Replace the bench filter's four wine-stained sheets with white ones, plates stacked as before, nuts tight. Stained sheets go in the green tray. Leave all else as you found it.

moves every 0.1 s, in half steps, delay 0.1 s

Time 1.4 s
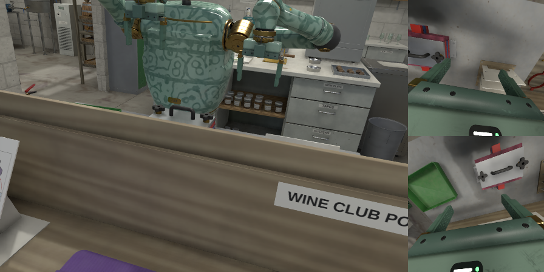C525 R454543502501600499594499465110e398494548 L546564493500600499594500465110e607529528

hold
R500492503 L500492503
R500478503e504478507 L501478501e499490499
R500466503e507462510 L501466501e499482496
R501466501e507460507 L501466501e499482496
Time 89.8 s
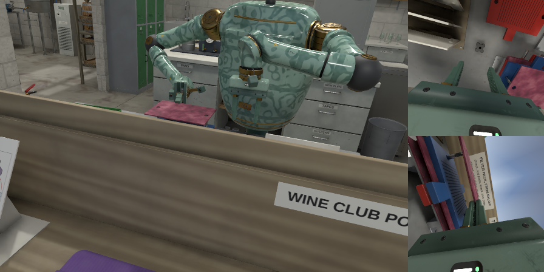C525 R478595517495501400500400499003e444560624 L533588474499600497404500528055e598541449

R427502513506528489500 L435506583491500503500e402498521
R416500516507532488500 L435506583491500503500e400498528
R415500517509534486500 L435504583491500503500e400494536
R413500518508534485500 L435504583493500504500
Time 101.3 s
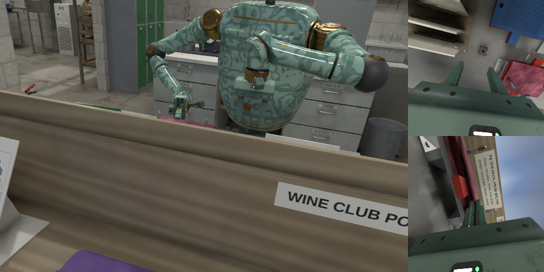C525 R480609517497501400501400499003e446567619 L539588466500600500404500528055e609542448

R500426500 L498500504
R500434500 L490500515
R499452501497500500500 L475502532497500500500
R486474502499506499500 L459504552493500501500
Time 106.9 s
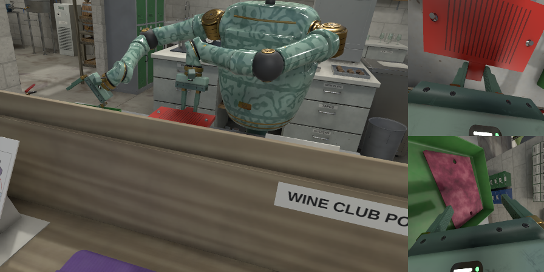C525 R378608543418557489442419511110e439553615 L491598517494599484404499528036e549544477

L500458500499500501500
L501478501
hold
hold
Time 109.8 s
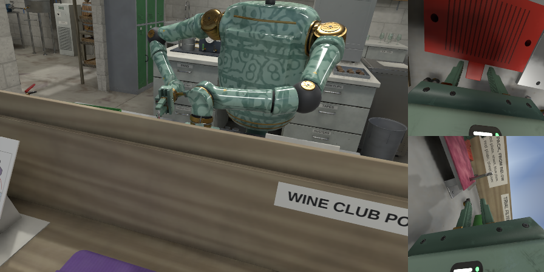C525 R465612531485515402494401486020e445558630 L501623456495599484404500528055e576564463

R577522477496480507500 L501478504
R551514485498486504500 L503458506
R526506495 L501430504503500500500
R510502499500498500500 L501406504504500499500
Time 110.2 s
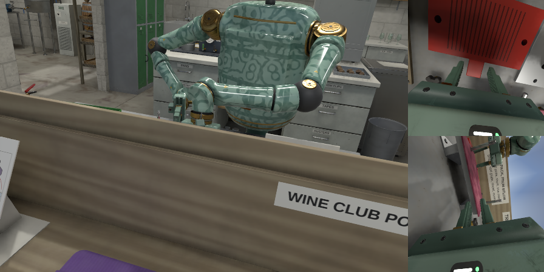C525 R480617527497512401501401488020e447565625 L501618456495599484404500528055e576560460

L508394503509500497500
L520396503510500496500
L551414510511500498500
L581438520511500498500
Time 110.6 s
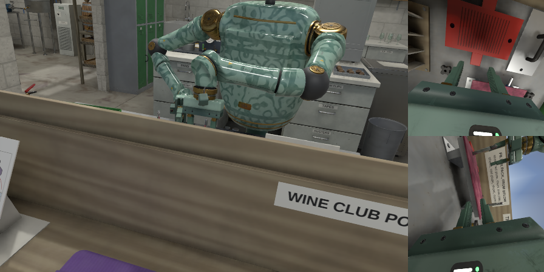C525 R480617527497512401501401488020e447565625 L504596457496599489404500528055e580548455

L602462527510498496500
L608478530510500496500
L605486530511500495500
L598488526510500496500
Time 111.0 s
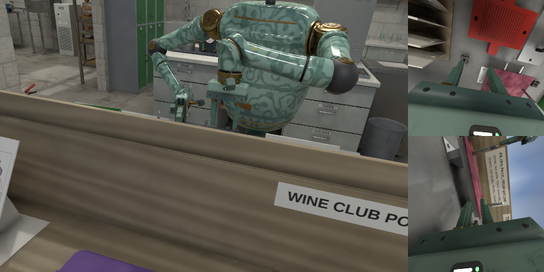C525 R480617527497512401501401488020e447565625 L525589462497600495404499528055e599544449

L576490519507500496500
L552494514506500497500
L525498509
L508500503
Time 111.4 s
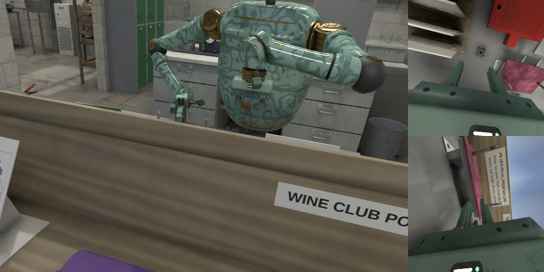C525 R480617527497512401501401488020e447565625 L539587466499600499404499528055e609542448

hold
hold
R500500486 L499502496501490501475
R500502470 L495504489500482506500
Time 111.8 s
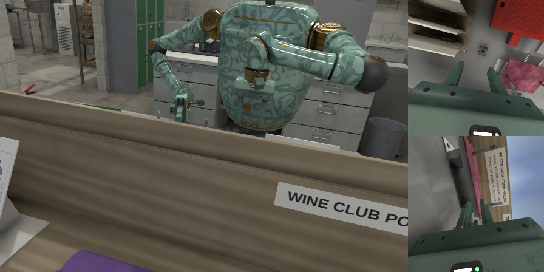C525 R480617527497512401501401488020e447566625 L539588466499600500404499528054e609542448

R500504465 L492506483500474511500
R500504467 L489506480501468516500
R499502473 L489504480501466518500
R501502477 L488502481498468518500
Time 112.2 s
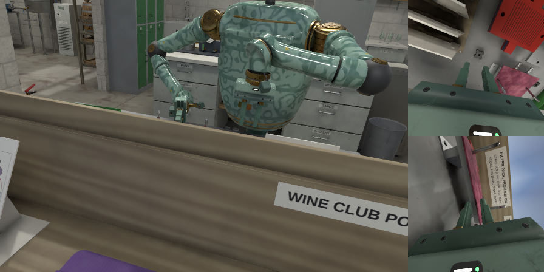C525 R480618519497512401501401488020e447569620 L537589462491600500401491507030e613545449

R500502486 L492502488498480513500e518490499
Le511458495
Le507436493
Le502434496
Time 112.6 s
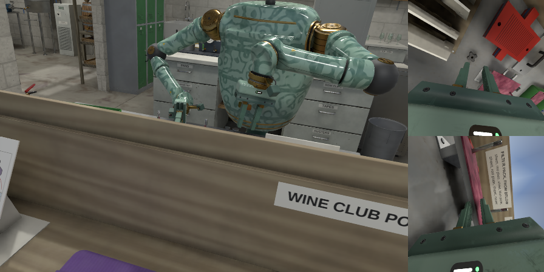C525 R480618517497512401501401488020e447570619 L535589460484599498401483496030e616538448

Le496436498
Le497436500
Le494434503
Le490432507
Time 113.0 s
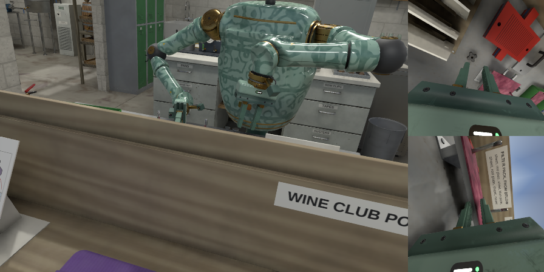C525 R480618517497512401501401488020e447570619 L535589460484599498401484496030e615528448

Re503496497 Le488430511
R501498501500500500480 L499496496501496504500e491442511
L493498490501484513500e511474506
L488494484501474521500
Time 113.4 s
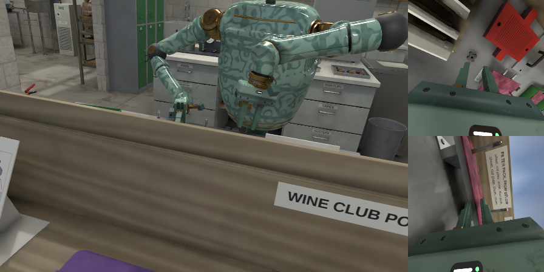C525 R480618517497512401501401488005e447570619 L535589459482598498402482494030e614514450

L486490485501472527500
R500496500 L486488488500474530500
R500480500499500501500 L485484492502478531500
R500460500496500501500 L485480495503480533500
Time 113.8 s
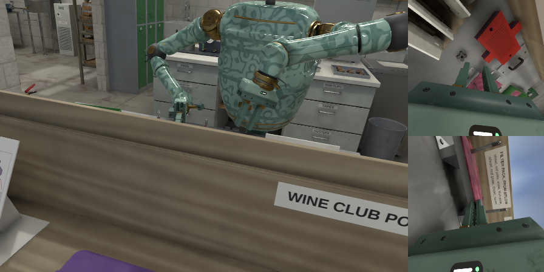C525 R480617517497511401500401489004e447569619 L532587457464593493410463475030e622517450

R501442501493500501500 L486474500503482533500
R500428500489500500500 L486470505505484534500
R500424500487500501500 L485468511506486536500
R500432500487500501500 L487464512507490537500
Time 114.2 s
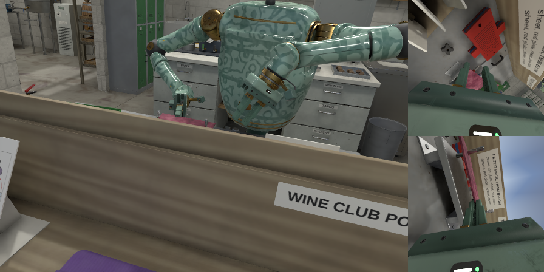C525 R480605517497506400501400494003e445564623 L529582457444582490426445463030e631521451

R500446500490500501500e491478505 L488460517510492537500
R496464501493502498500 L492456521511494539500
R481482504499508496500 L495454524513498537500
R463496507503514494500 L496454525513500537500
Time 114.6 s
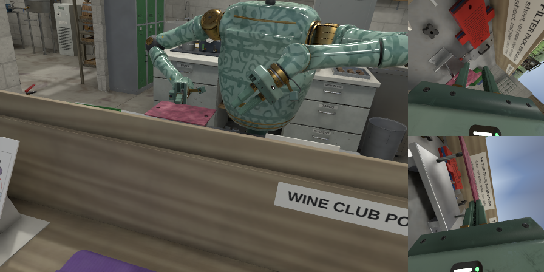C525 R479595517496501400500400499003e444561624 L527573461424565492445430454030e640526454

R442500511505522490500 L498450524514500536500
R426500515506528489500 L501450524514502536500
R419502516507532488500 L505448523516504534500
R415502517509534486500 L509450519517504536500
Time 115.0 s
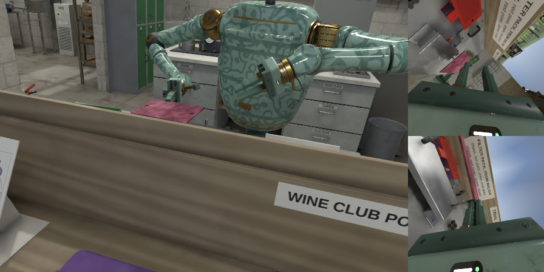C525 R466595520479506402493400496003e444557627 L526563466410544499464424447030e649531458

R415502517508534485500 L512450513519506535500
R415500517508534485500 L518452508519508535500
R415500517507534488500 L524454499519508535500
R414498520507534488500 L533458486520506533500
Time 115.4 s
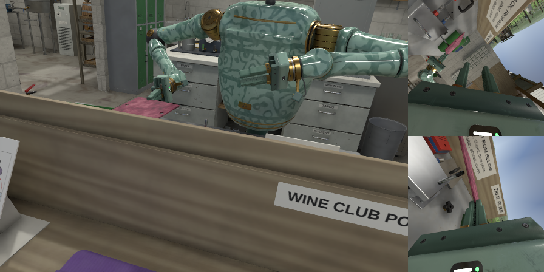C525 R448595523457515411481402493003e444553630 L530553468402520507480425438030e656532463

R414498520509534486500 L545464469520508533500
R414498520509534486500 L558476457522510529500
R417496520509534486500 L571498444522510521500
R417492520507534488500 L580516439521510513500
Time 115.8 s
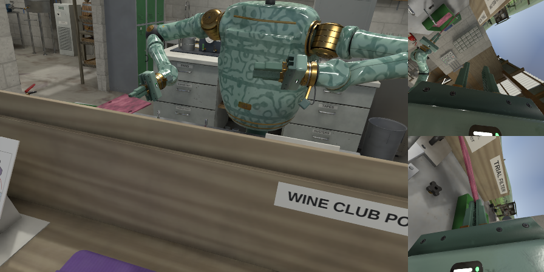C525 R430595527439525425469405493003e443549630 L540546460401497514492432427030e664532470

R417490520507534488500 L584530438517508506500
R417490520509534486500 L587538441517506501500
R419488521509534486500 L587542446517504495500
R419486521507534488500 L588546453517504492500
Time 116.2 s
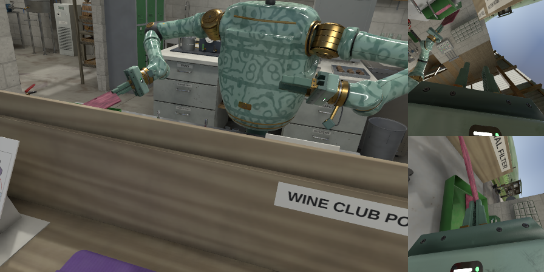C525 R415594531427535441459409496003e442548630 L555552449402491518491440420030e668535475

R420486523507534488500 L589548460519504491500e515502516
R421486521507532488500 L592548466520504489500
R421486521507532488500 L596548473522504488500
R424484522507532488500e488498470 L597546481525504485500
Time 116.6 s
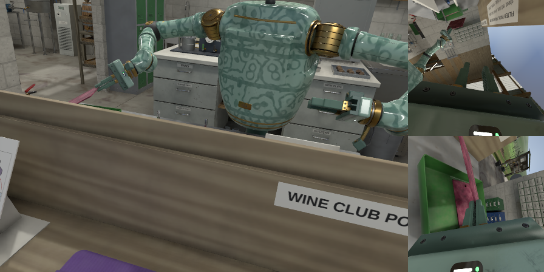C525 R396591537419547465449414502003e440547625 L576563439402496520484455412030e673536481

R429484520509532489500e487498466 L599544489526504484500
R437486518507528490500 L600542499529504484500
R454490513504520493500 L600538508532504484500
R473494509503512497500 L593532517534504487500
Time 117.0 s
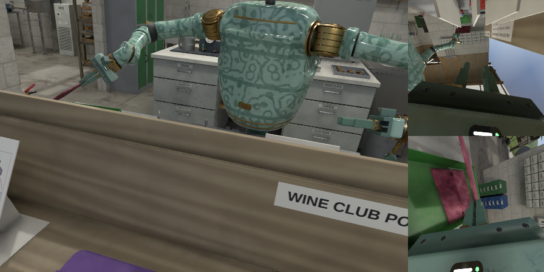C525 R382588541418556486443419510003e438547619 L597573438403503523477476406030e676537485

R489496505 L584524528536506488500
L566522529530506491500
L529528519517504495500
L497540508e485490470
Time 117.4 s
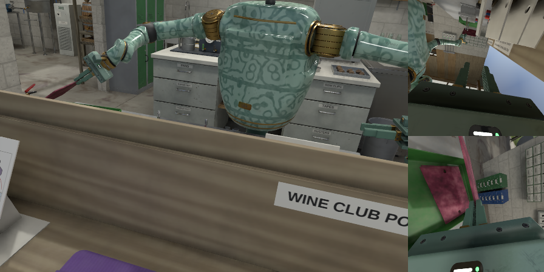C525 R379587542418557489442419511003e438547618 L613578442404505527473500404030e677537488

L480556505e473492451
L480562505e469500452
L484550504
L490532504
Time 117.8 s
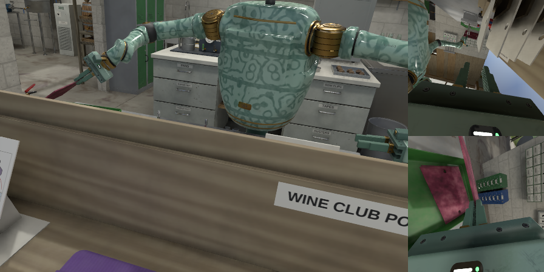C525 R379588542418557489442419511003e438547618 L610590444404505528472501404030e671536479

L494516503499500499500
L499504501
hold
hold
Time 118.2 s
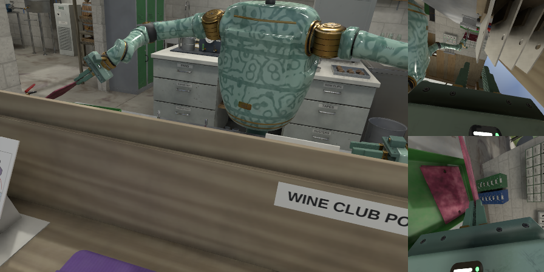C525 R379588542418557489442419511003e438547618 L609593444404505528472500404030e670537478

R501514501 L483498502500502500490
R501532504 L463500504
R501554504 L452500507499500501500
R500568503 L456500508
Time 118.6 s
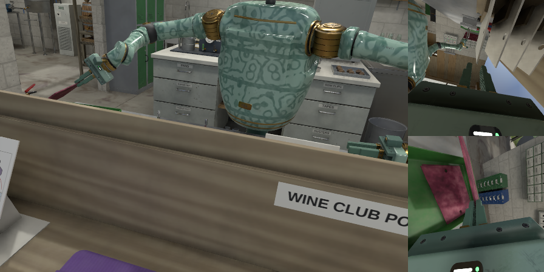C525 R379592542418556489443419511003e438549618 L604593444404505528471500404020e670537477

R501566501 L464500509
R501554501 L471502508
R503538500 L483500505
R503526500
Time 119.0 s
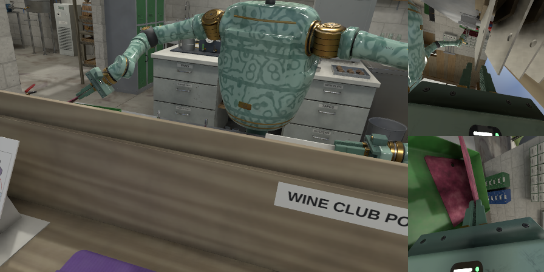C525 R379604542418556489443419511003e439552616 L597593446404505528472500404020e669537476

R501512501
L501500501
R500500500499500499500
R500500500499500499540 L501500501500500500480
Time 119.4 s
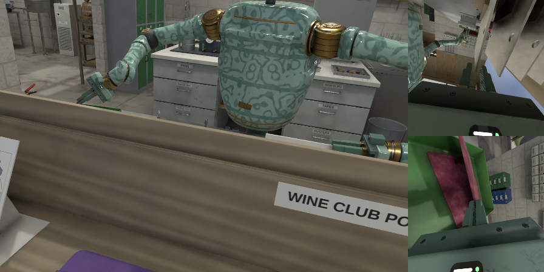C525 R379607542418556489443419510003e439554615 L596593446404505528472500404020e669537476

R500500500499500499540
R499500501499500499540 L500498500
R500498500500500500540
R500498500500500500540
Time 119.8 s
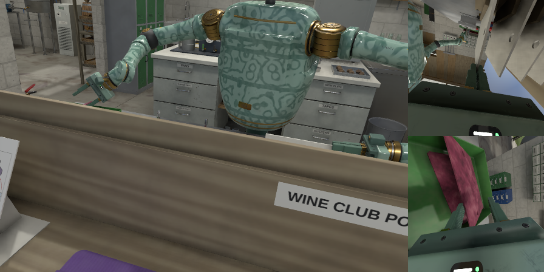C525 R379608542419557489442419511069e439554615 L596593446404505528472500404003e669537476

R501498501500500500527
R501498501
hold
R500500500
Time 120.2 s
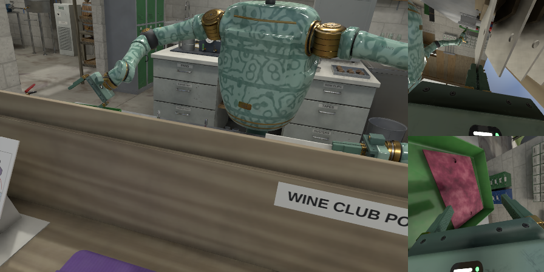C525 R379608542419557489442419511110e439554615 L596593446404505528472500404003e669537476

hold
R501496501
R513482502 L500486500
R527466499500500500460 L500470500
R550460480499502496460 L501454501
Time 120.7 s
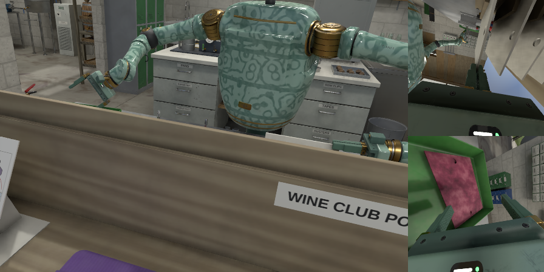C525 R382604542419557489442419511093e439552617 L596590446404505528472500404003e671536478

R572460460499502490462 L500448503
R584464443499502487500 L501456501
R587466435499502487500 L499468501
R590470432498502486500 L485482511494500503500
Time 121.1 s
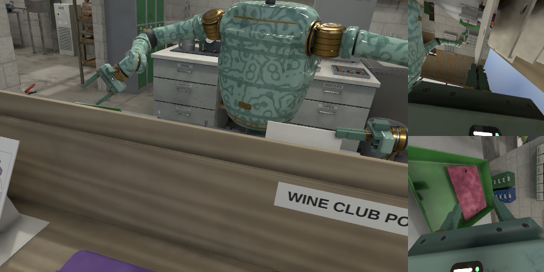C525 R398597532423563489436424513070e438554609 L596581447404505528472500404003e675534483

R589470431498502486500 L468492522486500505500
R587474429499504484500 L449496537477500508500
R585476426498504483500e506510407 L433498546471502508500
R585482421498502480500 L422496554467500509500
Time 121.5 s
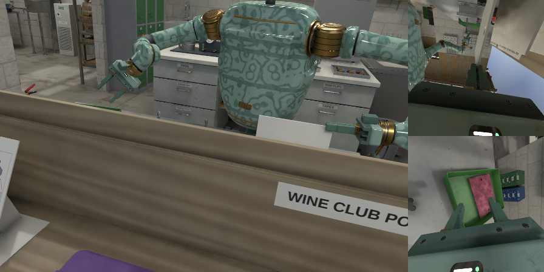C525 R417591516431571489428432515055e438558592 L586580453404505527472484405003e675534484

R582486418498502477500 L419496557466500510500
R579490415497504476500 L420498561463500510500
R578492413495504474500 L420502561463500510500
R578494413495504474500 L423506561463500510500
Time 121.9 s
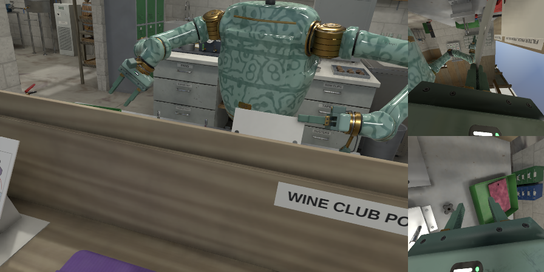C525 R431589501441580489419444518055e441558577 L572580464404505526474461411003e674535483

R579494415495504474500 L427508560464500509500
R582496418495504474500 L437510556464500509500
R588498421495502474500 L443512553463500510500
R593502427495502474500 L447516552463502510500
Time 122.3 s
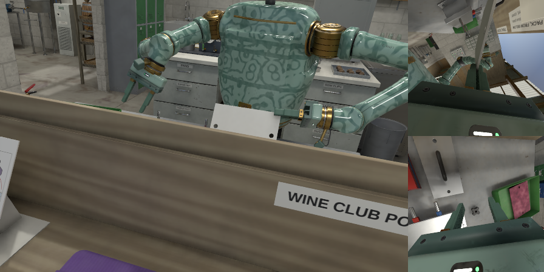C525 R450588480459591488410463523055e451555554 L556582477403504524479435427003e667537474

R598506433497504476500 L447518552463502510500
R602512440497504476500e558506443 L449518551463500510500
R604516447495504477500e558512451 L450520552464500509500
R608518454495502477500e558514457 L452520554464500509500
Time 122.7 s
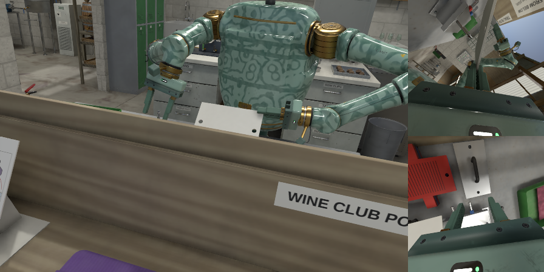C525 R471591467475596487406479526055e464555541 L545586488403503524484417446003e657543465

R609520455495502477500 L450520552463500510500
R606520458495502477500 L449520551461500511500
R596518462495504480500 L445518549463500510500
R573512473496502484500 L435518550463500510500
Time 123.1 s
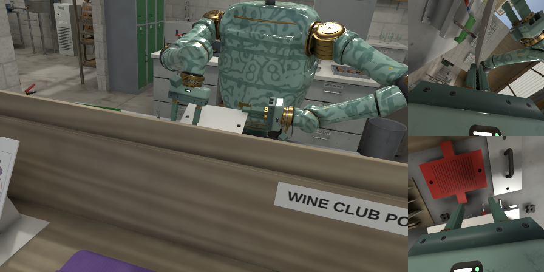C525 R491595459489598485404493528055e473557535 L535590497403502523490406466003e650552462

R549508482498502489500 L425516551463500510500
R524504491 L418514547466500510500
L421512541470500509500e417556499
L435508530476498506500e425534496
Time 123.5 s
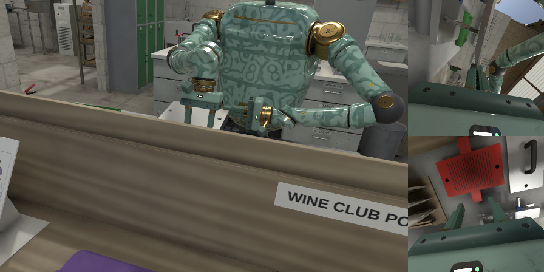C525 R500596455495599484405500530055e480557531 L518593508403500523499400492003e631571462

L455506520483498502500e448520497
L478502509e473510498
hold
L501498499499500501500
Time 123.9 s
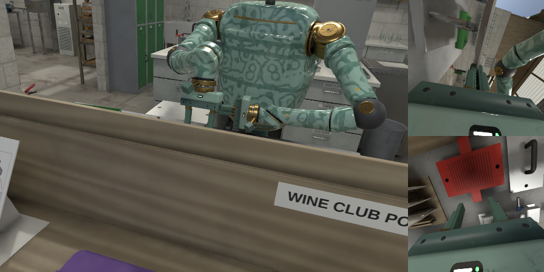C525 R500597455495599484404500530055e480557531 L512594511403500522500400499003e624574461

hold
L500500500
hold
hold
L499502501501502501500
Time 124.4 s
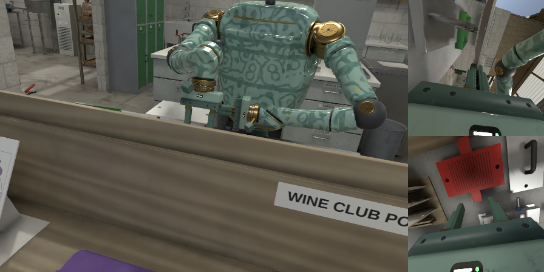C525 R500596455495598484404500530055e480557531 L512594511403500523500400500003e624574461

L496506501503502503500
L496514501
R500502500 L499520501
R501516501 L500524503
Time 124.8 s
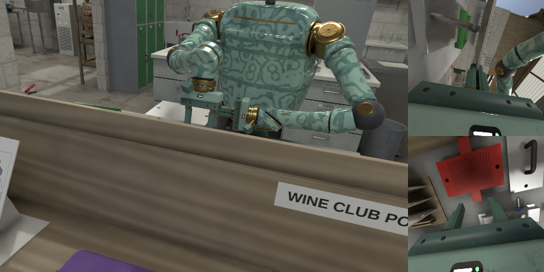C525 R500596455495598484404500530055e480557531 L511596511403499523501400499003e624575462

R504534502 L500532500499500499500
R503558500500498500500 L500548500497500497500
R504576502 L500564500499500496500
R503580503 L500562503499500496500
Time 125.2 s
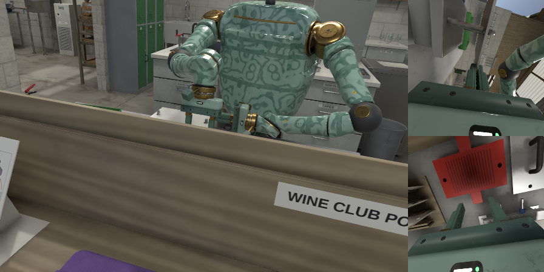C525 R500606455495599484404500529055e482563533 L511605511403500523500400500003e623579465

R504570502499500499500 L501548501
R503556500 L501534501
R501544501 L501524501500500500519
R500534500
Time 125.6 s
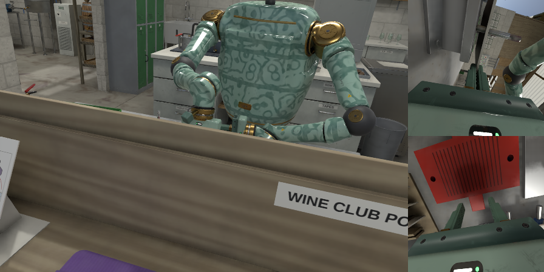C525 R501620455496599484404500529055e484568534 L511614511403501523499400500004e621581466

R500528500
R501516501
R501504501500500500460 L503500500
R500498500500500500460 L516500496
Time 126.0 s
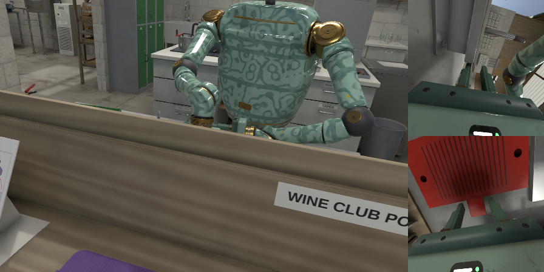C525 R501625455495599483404500529055e485569534 L511615511403501523499400500022e621581466

R500498500500500500460 L530498494e520484492
R501498501500500500490 L534498493e524480491
R501494501500500500490 L533496491501500499508e523482492
R500480500500500500490 L533490488506500497500
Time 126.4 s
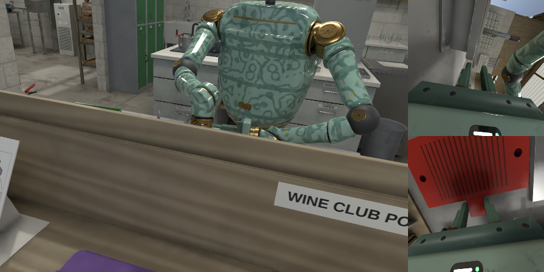C525 R501625455495599484404500529035e485569534 L516615510403502523498400500022e624579465

R500460500 L537480481513500496500
R500434500 L550466472523500495500
R500412503 L566456463529500492500
R495396510 L576452459533500491500
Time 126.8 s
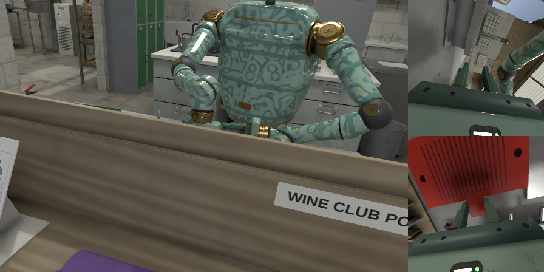C525 R500615455496599484404500529036e483565533 L526610505403503524494401488030e636568462

R488394522 L581450455536500491500e570412492
R474414549 L581452452536500491500e571412502
R462438577 L581456449536498491500e573418517
R453466596 L581462449538500491500e579432535
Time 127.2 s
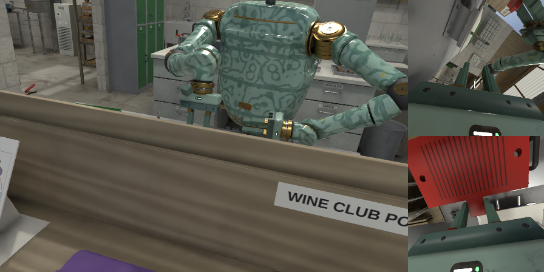C525 R497596462496599483404501529036e471561538 L543600494403504524487407464030e651550462

R448482603 L582464448538500491500e579442549
R450492602501500501500 L585472442536500491500
R455494592 L583478439536500491500
R465496571 L584484435536500491500
